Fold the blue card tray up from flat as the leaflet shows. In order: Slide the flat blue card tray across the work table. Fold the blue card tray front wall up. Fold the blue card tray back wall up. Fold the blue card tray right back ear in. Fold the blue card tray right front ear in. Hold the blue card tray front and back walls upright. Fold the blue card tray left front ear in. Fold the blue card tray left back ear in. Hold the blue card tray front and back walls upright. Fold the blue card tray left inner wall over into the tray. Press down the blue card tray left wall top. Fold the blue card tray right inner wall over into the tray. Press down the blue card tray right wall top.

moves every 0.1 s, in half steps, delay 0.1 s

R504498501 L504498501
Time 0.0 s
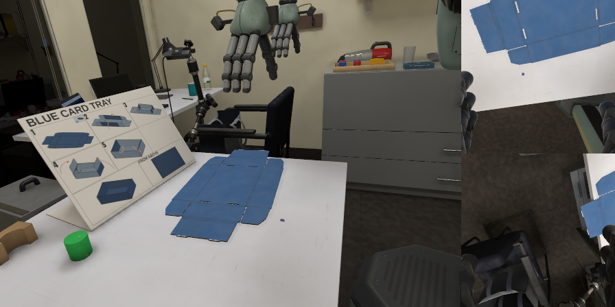C522 R549514515500600500442499418126t500425645i523574647m500574647r477574647e625431529 L512521403500600499557501582126t500576645i523426647m500426647r477426647e563431350

B499503502
B496512507
B491524513
B487536519
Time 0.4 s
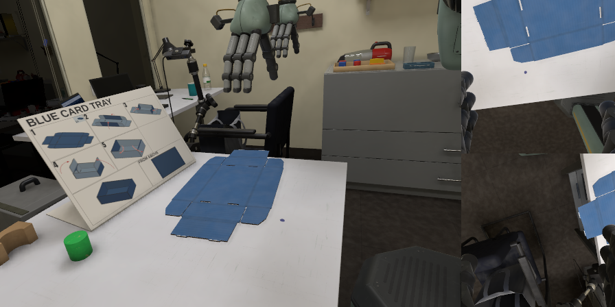C522 R548514511500600499443499418126t500425645i523574647m500574647r477574647e623431527 L512520398500600499556501583126t500576645i523426647m500426647r477426647e564431347

B484545524
B482551528
B480555530
B480554530
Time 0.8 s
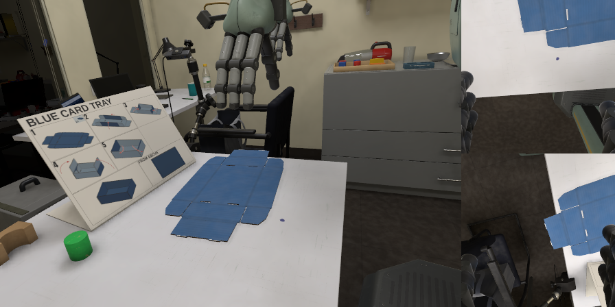C522 R536514479500600500450500413126t500425645i523574647m500574647r477574647e612431504 L509521364500600500550500587126t500576645i523426647m500426647r477426647e565432321

B480552529
B482548527
B486539522
B489530517
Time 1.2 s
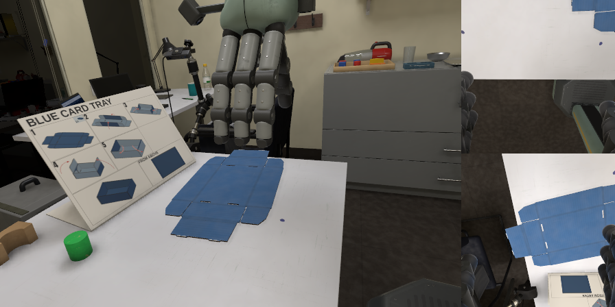C522 R527514445500600500457500409126t500425645i523574647m500574647r477574647e600431476 L510521328500600500542500591126t500576645i523426647m500426647r477426647e569431289

B493518510
B498507504
hold
hold
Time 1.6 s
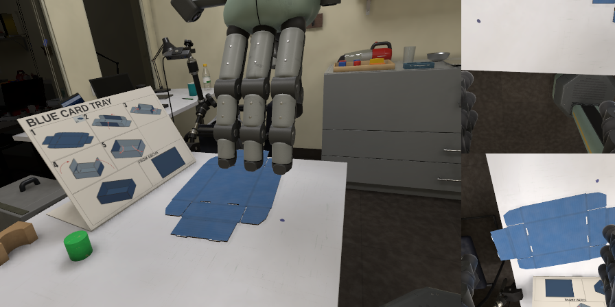C522 R525514435500600500460500408126t500425645i523574647m500574647r477574647e596431465 L511521317500600500540500592126t500576645i523426647m500426647r477426647e572431277

hold
hold
hold
hold
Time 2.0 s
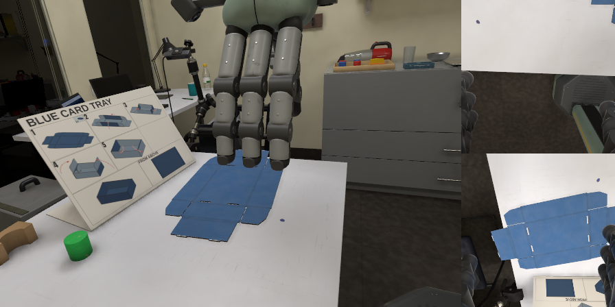C522 R525514435500600500460500408126t500425645i523574647m500574647r477574647e596431465 L511521318500600500540500592126t500576645i523426647m500426647r477426647e572432277

hold
R503500503
E490502
L503498499 E465508
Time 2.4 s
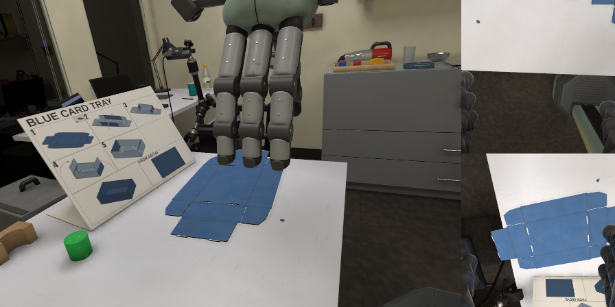C522 R525514436500600499460499408126t500425645i523574647m500574647r477574647e596431464 L511521318500600499540500592126t500576645i523426647m500426647r477426647e572431277

E432516
E402523
R503498503 E383527
E382527
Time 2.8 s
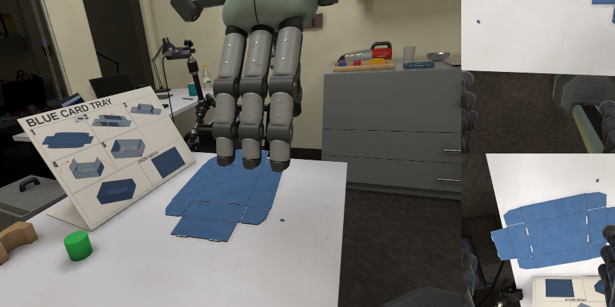C522 R525514435500600500460500408126t500425645i523574647m500574647r477574647e596431464 L511521318500600500540500592126t500576645i523426647m500426647r477426647e572431277

E398523
E430516
hold
hold
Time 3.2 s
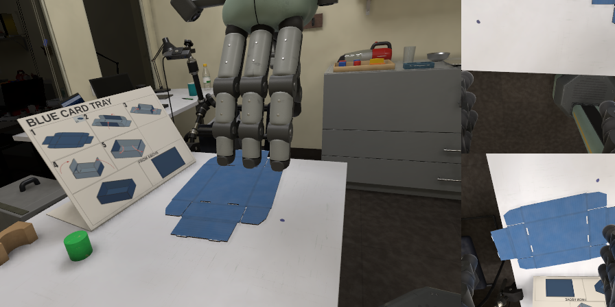C522 R525514435500600500460500408126t500425645i523574647m500574647r477574647e596431464 L511521318500600500540500592126t500576645i523426647m500426647r477426647e572431277

hold
hold
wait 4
L504498498500498500500
L504500494503496501500
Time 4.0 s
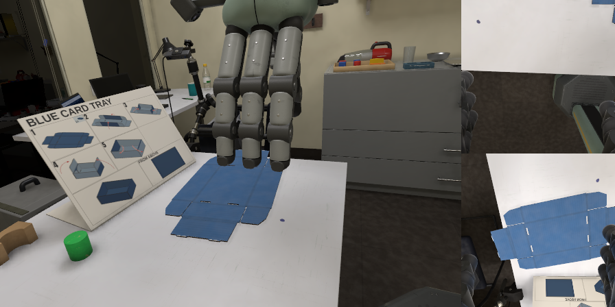C522 R525514435500600500460500408126t500425645i523574647m500574647r477574647e596431464 L511521318500600500540500592126t500576645i523426647m500426647r477426647e572431277

L504502489504494500500
L507506486504492500500
L508508483506488499500
L510510483506486499500e513516479
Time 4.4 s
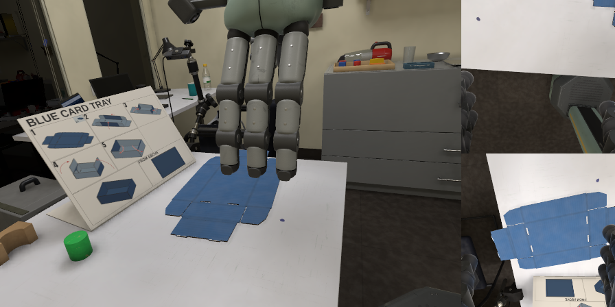C522 R525514435500600500460499408126t500425645i523574647m500574647r477574647e596431464 L512522316500600502536498593126t500576645i523426647m500426647r477426647e573434274

L509512481509486500500e514520476
L512516482511484500500e514528472
L512522484513484499500e512536468
L514528487514482496500e512540468
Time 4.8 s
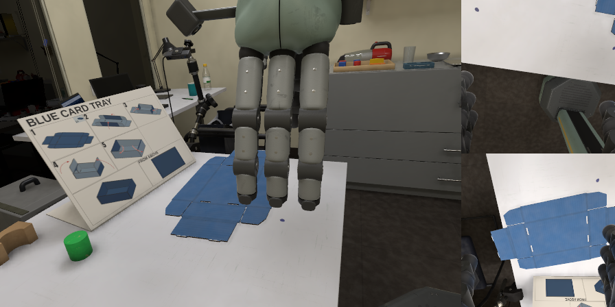C522 R525514435500600499460499408126t500425645i523574647m500574647r477574647e596431464 L513525312500600509525491596126t500576645i523426647m500426647r477426647e577439268

L514532492514482496500e510546469
L515536500515482495500e508556468
L517540510517484495500e506562469
L517544519518486492500e499564474
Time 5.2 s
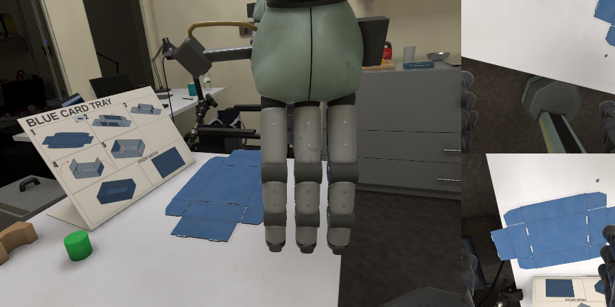C522 R525514435500600499460499408126t500425645i523574647m500574647r477574647e596431464 L516532310501598521511479597126t500576645i523426647m500426647r477426647e580450260

L517546529518486492500e496568480
L516546541518488492500e491574484
L517546554519492489500e481580491
L517546567518494487500e473580494
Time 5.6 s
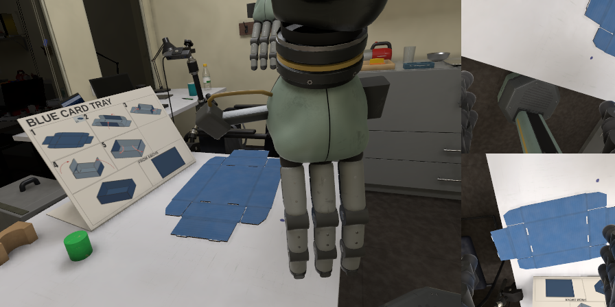C522 R525514435500600500460499408126t500425645i523574647m500574647r477574647e596431464 L519543316504594535500465594126t500576645i523426647m500426647r477426647e580464255

L517542578517496488500e466576506
L518534584515500489500e463572514
L520530594515504489500e457570521
L523526601513506490500e449564529
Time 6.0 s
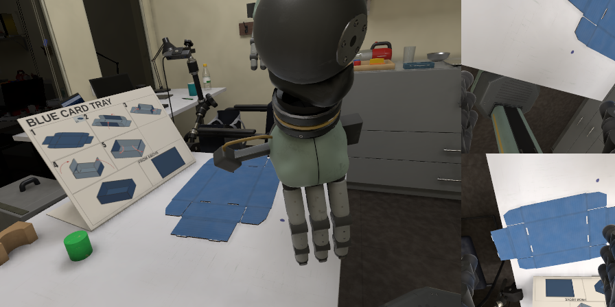C522 R525514435500600500460500408126t500425645i523574647m500574647r477574647e596431465 L522552333511588547493454588126t500576645i523426647m500426647r477426647e574480256

L522516604509510491500e447552539
L527510606508512492500e438544547
L529506605504514494500e437534554
L530502598501516497500e435520560
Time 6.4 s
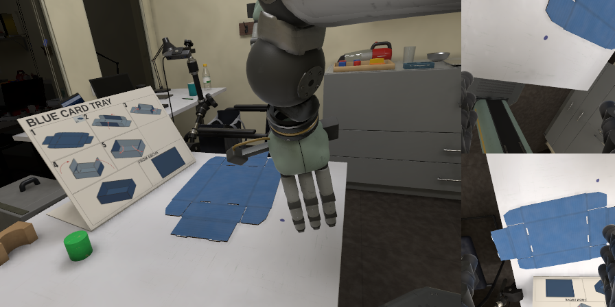C522 R525514435500600500460500408126t500425645i523574647m500574647r477574647e596431465 L527557356521582553496447585126t500576645i523426647m500426647r477426647e562492264

L532498591497516499500e439504560
L533496584496516500500e439494564
L531496576493516503500e440486568
L530494568489516505500e448480569
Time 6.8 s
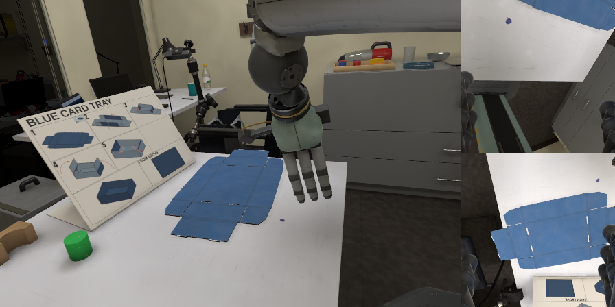C522 R525514435500600500460500408126t500425645i523574647m500574647r477574647e596431465 L533558376529583548505448586126t500576645i523426647m500426647r477426647e548494277

L526494554488516508500e453470567
L525496546485516511500e455460570
L520496535483514512500e462450567
L514496527483512512500e468446562
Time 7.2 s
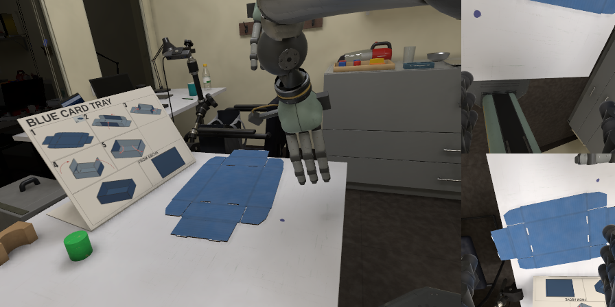C522 R525514435500600500460500408126t500425645i523574647m500574647r477574647e596431464 L539557390529589534520459589126t500576645i523426647m500426647r477426647e535484296

L508496518482510514500e476448559
L501494513483508516500e482448558
L498496505483506516500e487450550
L494496501483506516500e491448550
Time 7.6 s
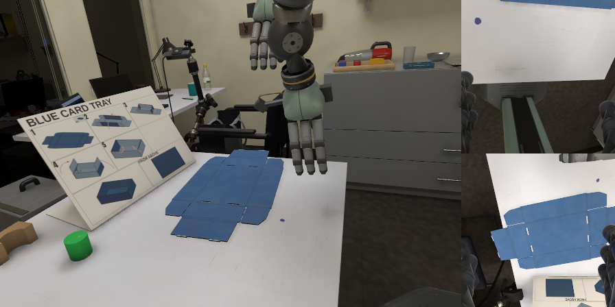C522 R525514435500600500460500408126t500425645i523574647m500574647r477574647e596431464 L539557392522595522529472591126t500576645i523426647m500426647r477426647e532476305

L490494498485504515500e497450547
L488492497485502515500e498454540
L489492494487502515500e501458537
L488492492489502514500e503462527
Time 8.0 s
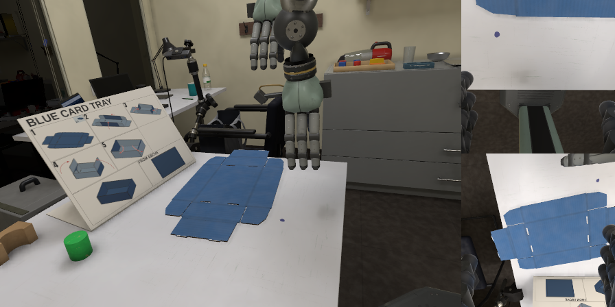C522 R525514435500600500460500408126t500425645i523574647m500574647r477574647e596431464 L536556392511599510535487593126t500576645i523426647m500426647r477426647e531464314

L488492492490502511500e504468529
L490492493491500510500e503474523
L493494494494500507500e504480518
L496496495495500504500e503486512
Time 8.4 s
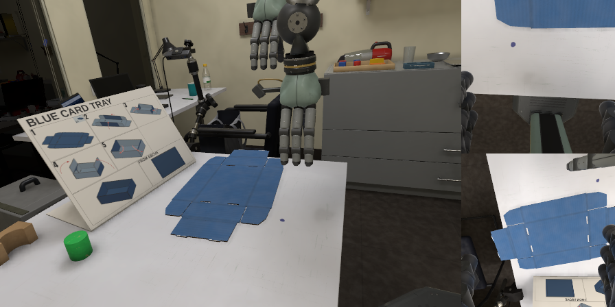C522 R525514435500600500460500408126t500425645i523574647m500574647r477574647e596431464 L533554390503600502536497593126t500576645i523426647m500426647r477426647e532457320

L497496499497500503500
L500496500
hold
hold
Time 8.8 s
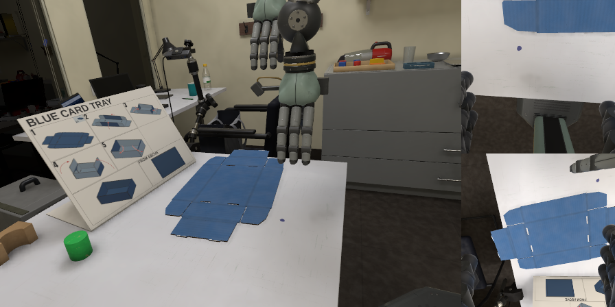C522 R525514435500600500460500408126t500425645i523574647m500574647r477574647e596431464 L532554389500600500536500593126t500576645i523426647m500426647r477426647e533455321

hold
hold
L504498500
hold
L504498500
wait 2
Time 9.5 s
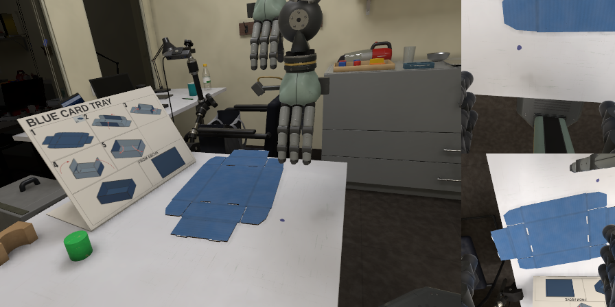C522 R525514435500600500460500408126t500425645i523574647m500574647r477574647e596431464 L532554389500600500536500593126t500576645i523426647m500426647r477426647e533455321

R523526497505480502500t500501500i500499500m500499500r500499500 L465508524504498514500
R542552492509460505500t500503501 L424518547506496528500
R551564491509454505500t500512504i500494502m500494502r500494502 L411524557506494532500
R549562492511454504500t500502500i500498500m500498500r500498500 L413524556507494532500
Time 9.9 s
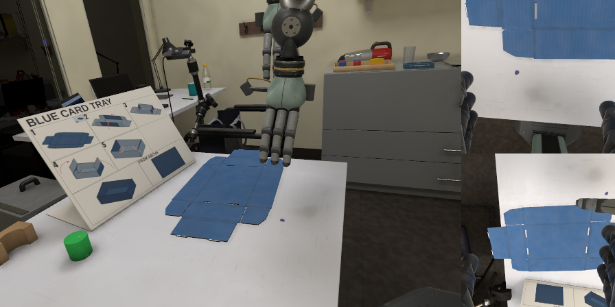C522 R531522434497600504478503402126t500426646i523573647m500573647r477573647e597431467 L521556395487599502534502594126t500576645i523426647m500426647r477426647e532456325

R550560489511454504500t500502499i500496500m500496500r500496500 L412524554508494534500e494514551
R551560486511454504500t500499498i500498499m500498499r500498499 L412524552508494534500
R554564489511454504500t500501498i500497499m500497499r500497499e497506503 L411524555507496536500
R552564490511454504500t500504499i500497499m500497499r500497499e496506500 L411526555506496534500
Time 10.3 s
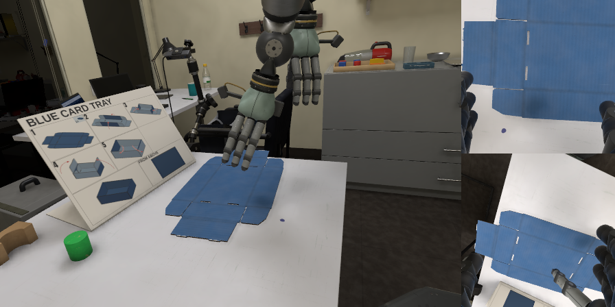C522 R541536432491599511514512402120t500431646i523568647m500568647r477568647e597433471 L500562407464593506529505595126t500576645i523426647m500426647r477426647e530459337

R552562488509454505500i500496500m500496500r500496500e490510498 L412530554507494532500
R553564487510454502500t500505500i500495500m500495500r500495500 L412536554507494532500
R552562488510456502500t500503500i500495500m500495500r500495500 L417548550507496530500
R554564489511454504500t500504500i500495500m500495500r500495500 L417558550508496527500
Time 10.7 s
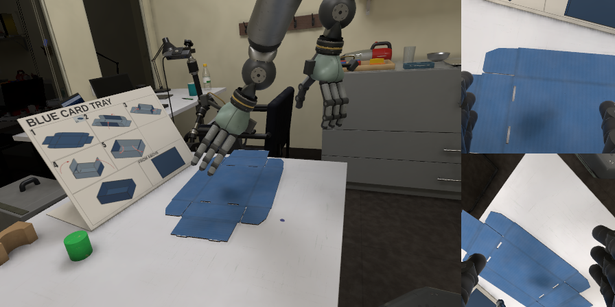C522 R553552429483598514549521416108t500436645i523562647m500562647r477562647e594435469 L477571420441581508524507597126t500576645i523426647m500426647r477426647e530471353

R556564488509454505500t500506500i500495500m500495500r500495500 L419562549507496525500e509592555
R555564486509454505500t500509500i500495500m500495500r500495500 L425560544506498524500e511598545
R553564487511454504500t500508500i500495500m500495500r500495500 L458536523e511564524
R555564486511454504500t500506500i500495500m500495500r500495500 L488510508502500505500e504524509
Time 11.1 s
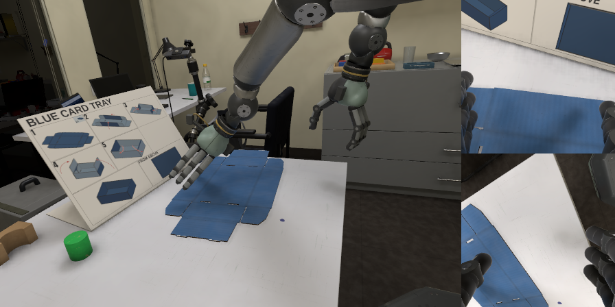C522 R564565427476596514572528437097t500442645i523556647m500556647r477556647e590440466 L462582428431572509521508597126t500576645i523426647m500426647r477426647e532485362

R557564486509454505500t500500499i500495500m500495500r500495500
R555560486509458505500t500500499e468570481
R534534492506474504500t500501500e477552497 L500494500
Rt500500501e491524504
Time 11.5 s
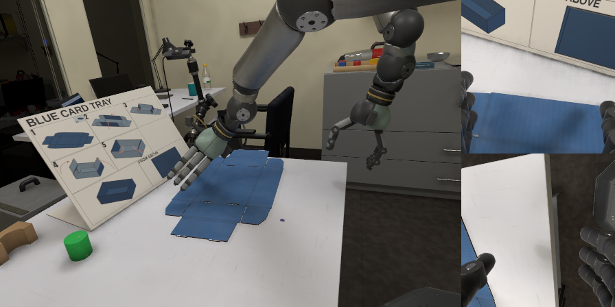C522 R575579424468594512587534465089t500445645i523551647m500551647r477552647e582451459 L462582429430570510521507598126t500576645i523426647m500426647r477426647e532488362

Rt500505501i500496500m500496500r500496500
Rt500502500i500499500m500499500r500499500
Ri500501500m500501500r500501500
hold
Ri500501500m500501500r500501500
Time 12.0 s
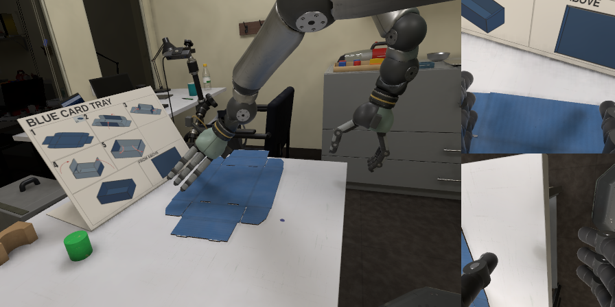C522 R575579424468594512588534466086t500447645i523551647m500551647r477551647e581454458 L462582429430570510521507597126t500576645i523426647m500426647r477426647e532488363

R503498501 L501498497
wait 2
R502498499
hold
R502502499 L503508501
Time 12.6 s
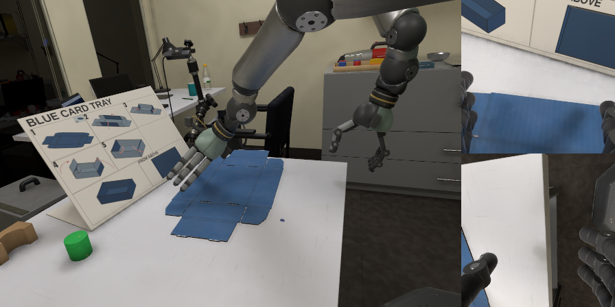C522 R575579424468594512588534466086t500447645i523551647m500551647r477551647e581454459 L462582428430570510521507598126t500576645i523426647m500426647r477426647e532488362

R504506498e497520508 L503526501
R504510498501500502500e493530514 L502534499
R504512498e493532510 L503532501
R504512498501500502500e493526505 L503528501
